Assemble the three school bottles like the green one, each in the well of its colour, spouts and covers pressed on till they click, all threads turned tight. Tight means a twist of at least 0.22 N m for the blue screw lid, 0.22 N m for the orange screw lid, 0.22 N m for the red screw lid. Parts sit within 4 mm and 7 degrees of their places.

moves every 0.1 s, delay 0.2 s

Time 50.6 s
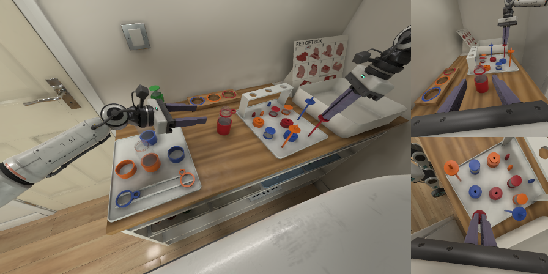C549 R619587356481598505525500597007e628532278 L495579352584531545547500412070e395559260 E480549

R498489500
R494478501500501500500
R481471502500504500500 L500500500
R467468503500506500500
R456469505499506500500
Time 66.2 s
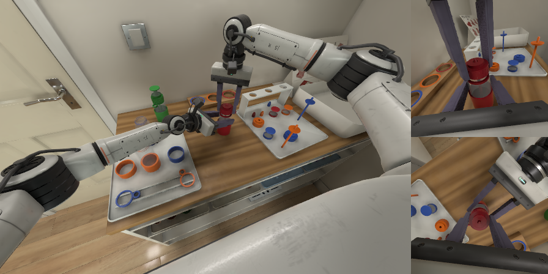C549 R520587366500600500409500542052e580530321 L524597368574537556560500420057e423558276 E480549

R501502500500551500500e502498499
R501502500500551500500
R501502500500551500500
R501502499499550500500
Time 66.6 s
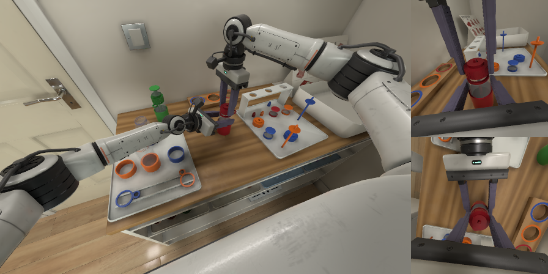C549 R520587366500600500474500596052e580530321 L524597368574537556560501420057e423558277 E480549

R501502499499550500500
R501502499500551499500
R501502499499551499500
R501502499499551500500
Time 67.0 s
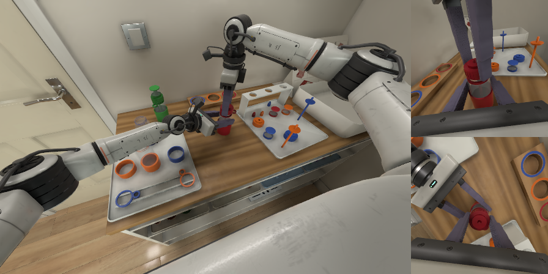C549 R520587366499600500539500592052e580530321 L524597368574537556560501420057e423558276 E480549

R501502498500551500500
R501501498500550500500
R501501498499550500500e500496500
R500501498499551500500
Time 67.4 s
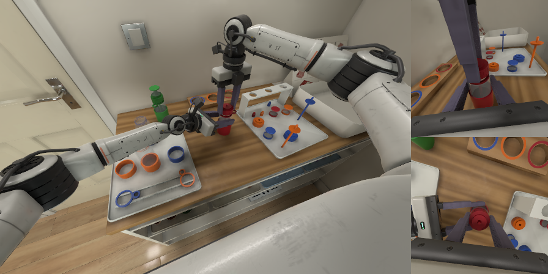C549 R521587366499600501593500538052e580531321 L524597368574536556560501420057e423558276 E480549

R500501498499551500500
R500501498499550500500
R500501498499550500500
R499501498499551500500
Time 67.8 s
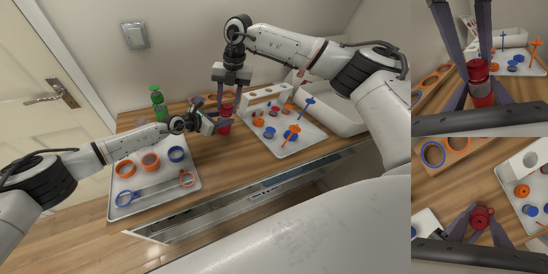C549 R521587366500600501589501454052e580529321 L524597368575536556560501420057e423558276 E480549

R499501498499551500500
R499500499499550500500
R499500499499550500500
R500500499500547500510
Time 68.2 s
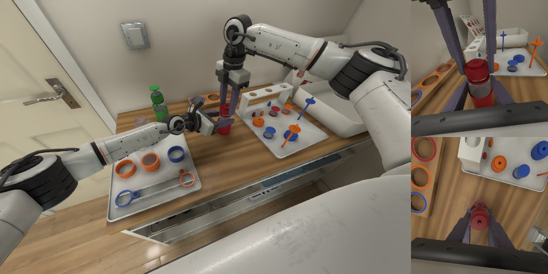C549 R521587366500600500531500405052e580530321 L524597368574536556560500420057e423558276 E480549

R500500498500529500500
hold
hold
hold
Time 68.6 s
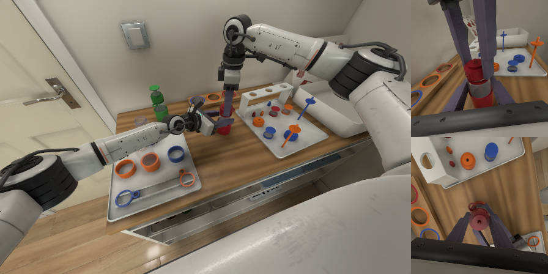C549 R521587366500600501486501401054e580530321 L524597368574536556560500420057e423558276 E480549

hold
R500500500500496500500
R500500500500478500500
R500500500500458500500
R500500500500449500500
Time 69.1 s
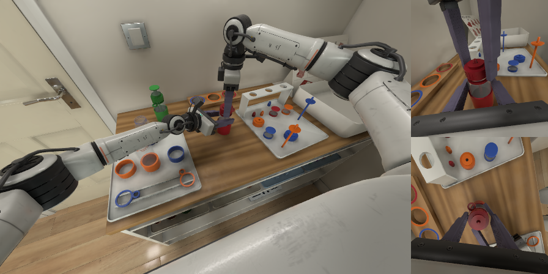C549 R521587366500600500489500401062e580530321 L524597368574536556560500420057e423558276 E480549

R500500500500447500500
R500500500500447500500
R500500501500447500500
R500500501500447500500
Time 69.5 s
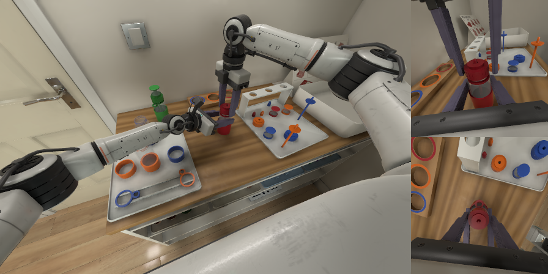C549 R521587366500600500566500424062e580530321 L524597368574536556560500420057e423558276 E480549

R500500500500448500500e500496500
R500500500500448500500
R500500500500447500500
R500500500500447500500
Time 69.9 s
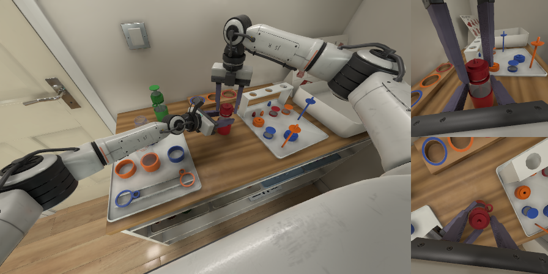C549 R521587366500600500599500485062e580530321 L524597368574536556560500420057e423558276 E480549

R500500500500447500500
R500500499500447500500
R500500499500447500500
R500500500499448500500
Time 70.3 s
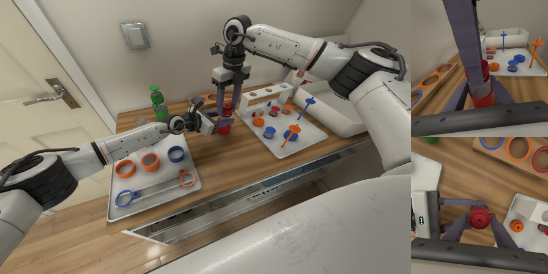C549 R521587366500600500578500562062e580530321 L524597368574536556560500420057e423558276 E480549

R500500500499448500500
R500500500500447500500
R500500500500447500500
R500500500500447500500
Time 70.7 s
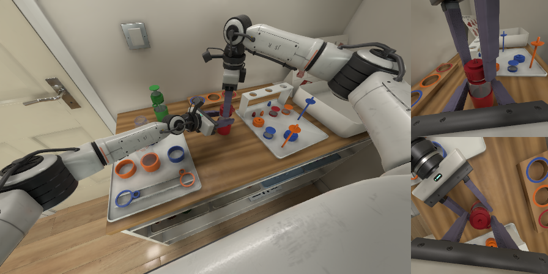C549 R521587366500600500499500600062e580530321 L524597368574536556560500420057e423558276 E480549

R500500500500447500500
R500500500500448500500
R500500500500448500500e500496500
R500500500500447500500
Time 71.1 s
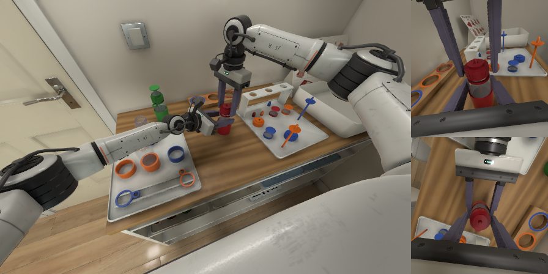C549 R521587366500600500426500568062e580531321 L524597368574536556560500420057e423558276 E480549

R500499500500447500500
R500500500500447500500
R500500500500451500500
R500500500500470500500
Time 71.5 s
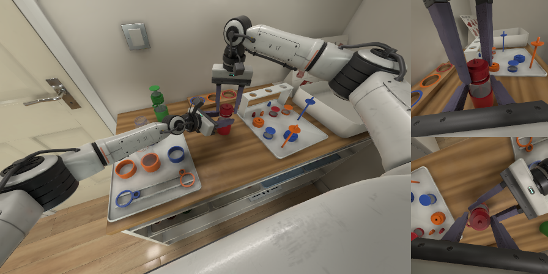C549 R521587366500600500400500493062e580530321 L524597368574536556560500420057e423558276 E480549

R500500500500490500500
hold
R500500500500500500486
hold
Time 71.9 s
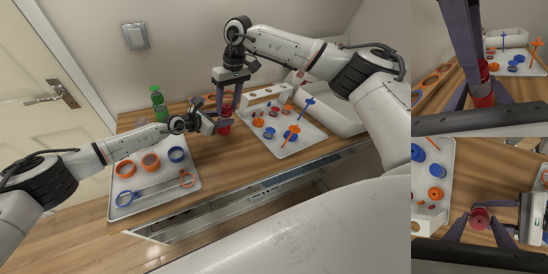C549 R521587366500600500410500457062e580530321 L524597368574536556560500420057e423558276 E480549

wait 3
R500500500500500500492
hold
hold
R500502500500500500504
R500503500500504500500
R500503500500523499500
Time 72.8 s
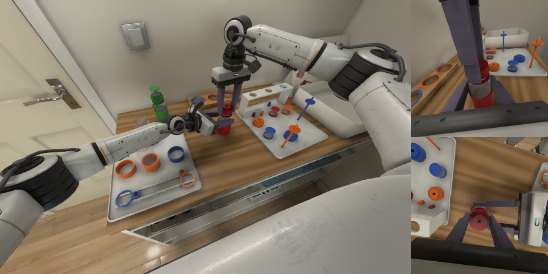C549 R521587366500600500410500457052e580530321 L524597368574536556560500420057e423558276 E480549

R500503500500542499500
R500503500500550500500
R501503500500552500500
R501503500500553500500
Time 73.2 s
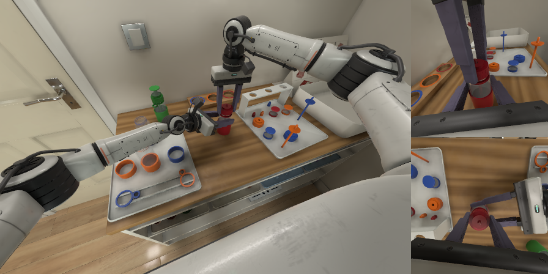C549 R521587366500600500400500499053e580531321 L524597368574536556560500420057e423558276 E480549

R501503500499553499500
R501503500499552499500
R501503500500552500500e502498499
R502502499500553500500
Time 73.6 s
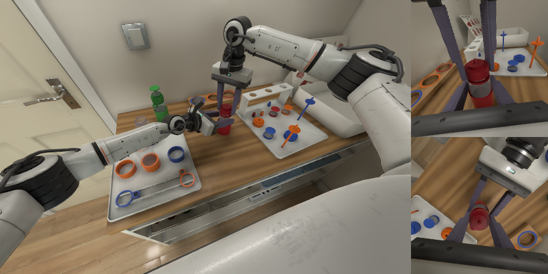C549 R520587366500600500429500571053e580531321 L524597368574537556560500420057e423558276 E480549

R502502499499553500500
R501502500499553500500
R501502499499553500500
R501502499499552500500
